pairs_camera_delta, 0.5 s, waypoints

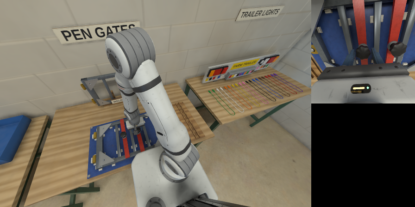R -132 191 751, 0 63 77, -95 25 -20, 51. Base. Camera 776, 0 -63 -78

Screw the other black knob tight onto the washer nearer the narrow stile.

position x=+0 y=-1 z=+0 rotation rx=+0.0 ry=-8.4 rz=-9.6 grip=-19 | base forward=+0 left=+0 turn_left=+0.0
